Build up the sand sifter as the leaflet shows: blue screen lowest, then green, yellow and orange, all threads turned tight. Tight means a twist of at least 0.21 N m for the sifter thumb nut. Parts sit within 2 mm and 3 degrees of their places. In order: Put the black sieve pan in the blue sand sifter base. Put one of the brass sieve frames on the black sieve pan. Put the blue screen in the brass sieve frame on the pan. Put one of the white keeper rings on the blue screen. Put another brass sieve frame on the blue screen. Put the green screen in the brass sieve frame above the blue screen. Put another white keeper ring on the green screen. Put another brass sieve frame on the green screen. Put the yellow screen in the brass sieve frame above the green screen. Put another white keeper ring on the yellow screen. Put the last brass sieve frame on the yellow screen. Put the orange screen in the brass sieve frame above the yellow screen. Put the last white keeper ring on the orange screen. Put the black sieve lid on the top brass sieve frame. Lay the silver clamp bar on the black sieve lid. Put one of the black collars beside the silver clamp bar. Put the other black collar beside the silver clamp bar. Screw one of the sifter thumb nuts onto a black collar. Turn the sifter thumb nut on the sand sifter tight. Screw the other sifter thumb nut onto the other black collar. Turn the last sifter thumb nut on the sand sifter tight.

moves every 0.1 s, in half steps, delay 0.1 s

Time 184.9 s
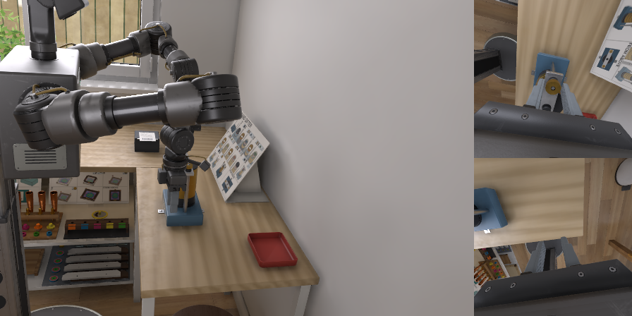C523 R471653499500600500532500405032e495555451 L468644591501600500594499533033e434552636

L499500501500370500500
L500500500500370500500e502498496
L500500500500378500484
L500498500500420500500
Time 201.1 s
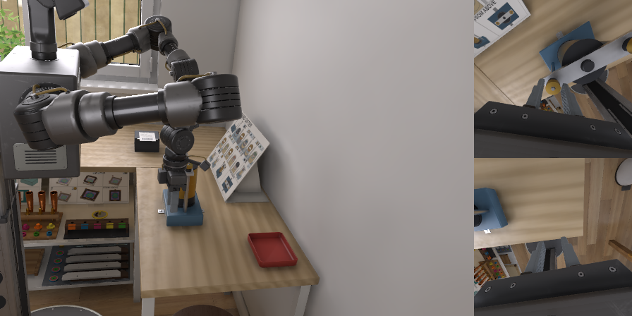C523 R471653499500600500532500405032e495555451 L468644591500600500461500408033e434547633

L499500499500374500500
L500500500500376500500e500510506
L500500500500382500483
L500500500500424500500
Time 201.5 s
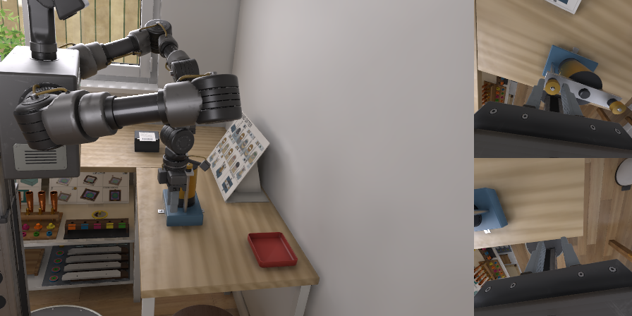C523 R471653499500600500532500405032e495555451 L469645591500600499545500411033e434551635

L499500499500468500500
hold
hold
hold
L500500500500508500500
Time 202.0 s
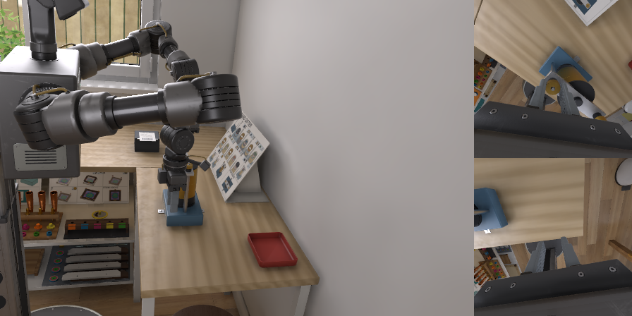C523 R471652499500600500532500405032e495555451 L468645591500600500565500424026e434551636

L500500500500548500500
L500500500500588500500
L500500500500588500500
L500500500500468500500
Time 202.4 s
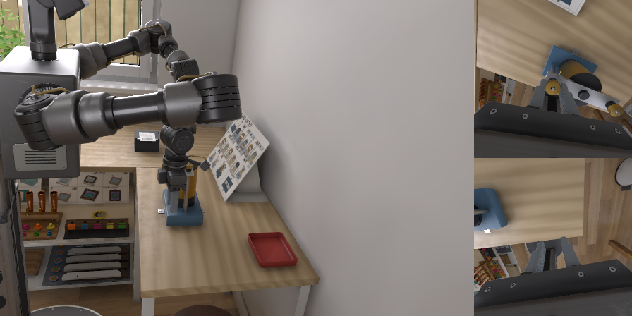C523 R471652499500600500532500405032e495555451 L468645591500600500532500405027e434551635

L500500500500434500500
hold
hold
hold
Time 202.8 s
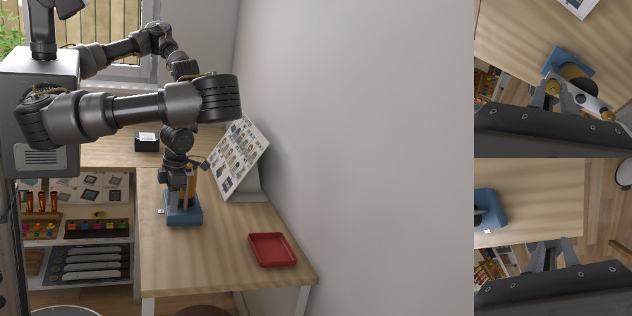C523 R471652499500600500532500405032e495555451 L469645591500600500553500415026e434552636

L500500500500512500490
L500500500500522500500e499490496
L500500500500530500500
L499500499500530500500
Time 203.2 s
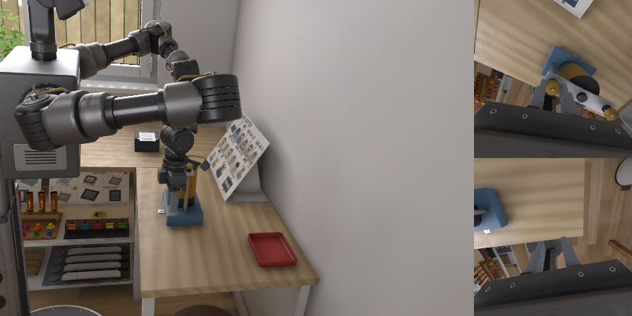C523 R471653499500600500532500405032e495555451 L469645591500600500545500411026e434551636

L499500499500520500500
hold
L500500500
hold
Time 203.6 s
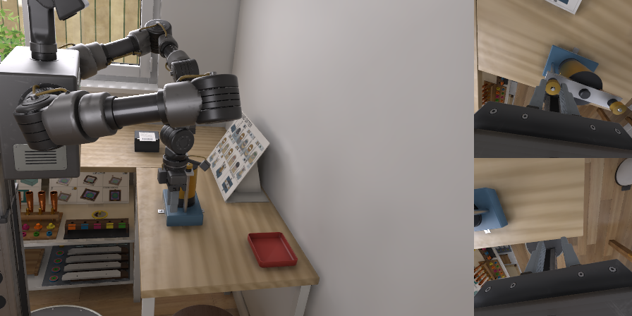C523 R471652499500600500532500405032e495555451 L468645591500600500535500406027e434551635

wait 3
L500500500500522500500
L500500500500544500500
L500500500500554500500
L500500500500554500500
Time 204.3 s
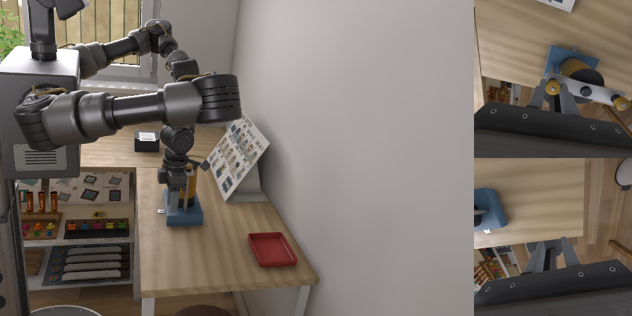C523 R471652499500600500532500405032e495555451 L468645591500600500522500403027e434550635

L500500500500554500500
L499500501500554500500
L499500501500554500500
L499500501500550500500e499488496
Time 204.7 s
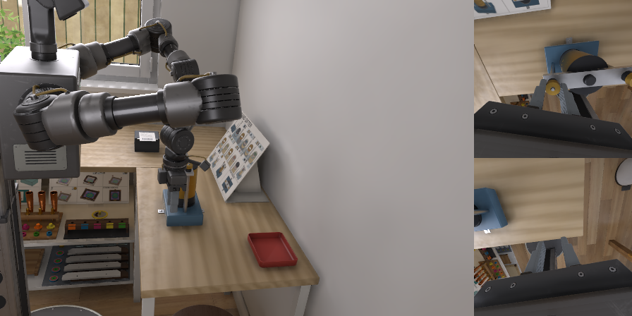C523 R471653499500600500532500405032e495555451 L469645591500600500485500401026e434549634

L500500500500534500500
hold
hold
hold
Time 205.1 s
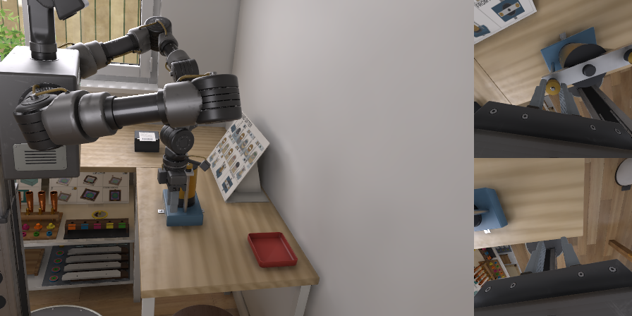C523 R471652499500600500532500405032e495555451 L468645591499600500463500407026e434548634

L500498500500502500510
hold
hold
L500500500
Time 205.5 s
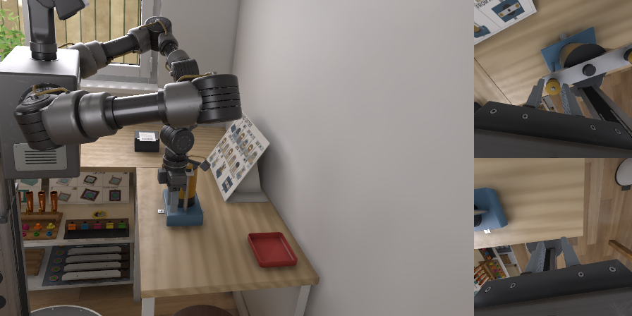C523 R471653499500600500532500405032e495555451 L468645591499600500463500407036e434548634

L500492500
L500476500
L496454511500496500500
L490436528500488500500
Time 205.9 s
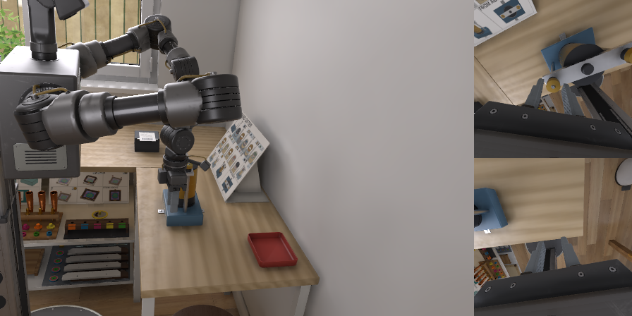C523 R471653499500600500532500405032e495555451 L469641591499600500462500407036e433547634

L483430550500478500500
L476440567500468500500
L474456576500462500500
L475468578500460500500
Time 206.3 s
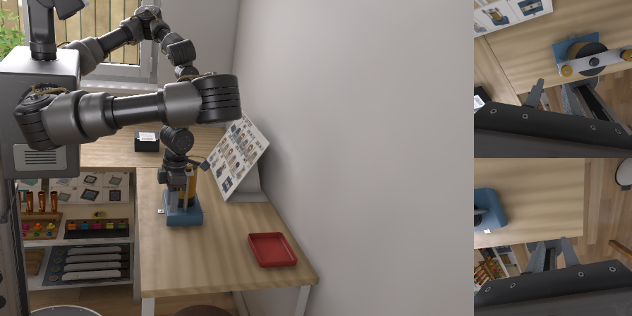C523 R471652499500600500532500405032e495555451 L465629601500600500479500402036e424540640

L475476575500462500514e444492542
L475482575501462501500e445494538
L474488576501462501500e447500536
L472492583500460500500e444504539
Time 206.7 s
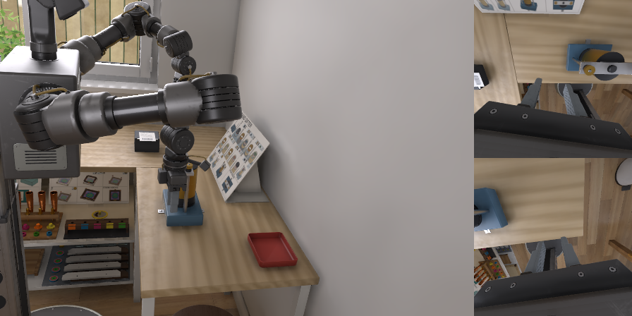C523 R471653499500600500532500405032e495555451 L460624617500600500505500400050e412538649

L472496586500464500500e443496532
L473502585500472500500e446496526
L477504571501480501500
L484504549
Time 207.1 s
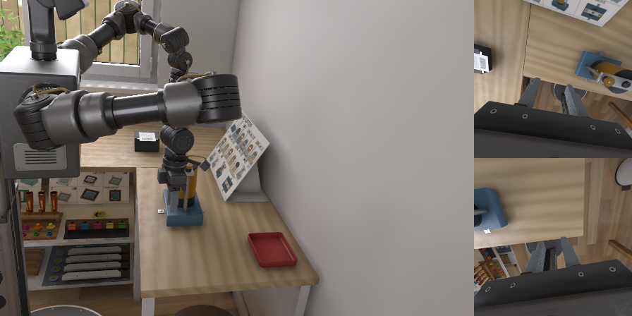C523 R471653499500600500532500405032e495555451 L454624634500600499528499404050e401538656

L491502526
hold
L499500501
hold
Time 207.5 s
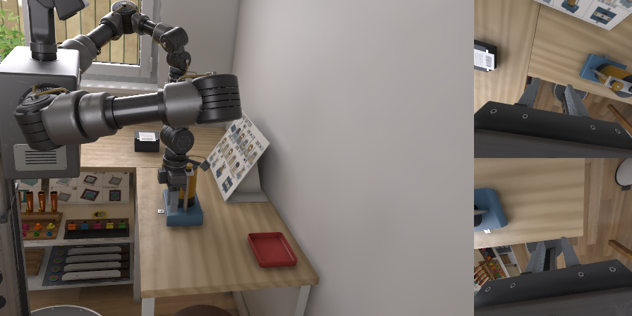C523 R471652499500600500532500405032e495555451 L453625639499600499530500405050e397539658

L500500500
hold
hold
hold
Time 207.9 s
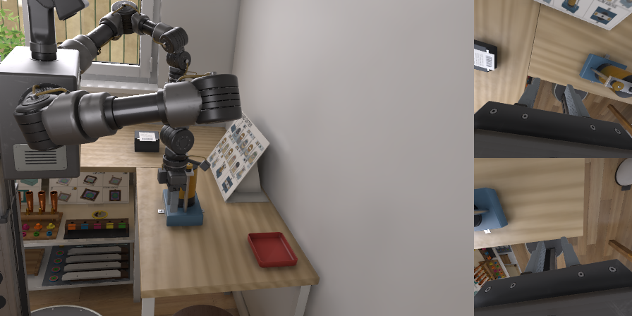C523 R471652499500600500532500405032e495555451 L453625639499600500530500405050e397539658

hold
hold
hold
hold
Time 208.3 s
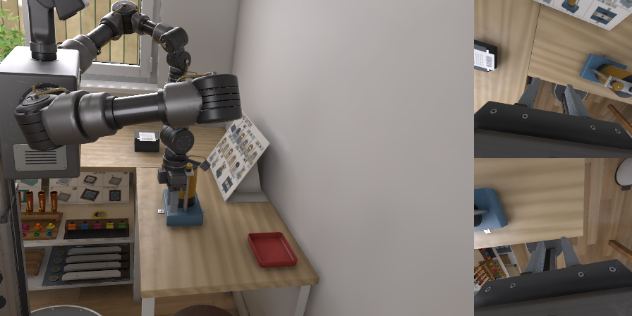C523 R471653499500600500532500405032e495555451 L453625639499600500530500405050e397539658

done
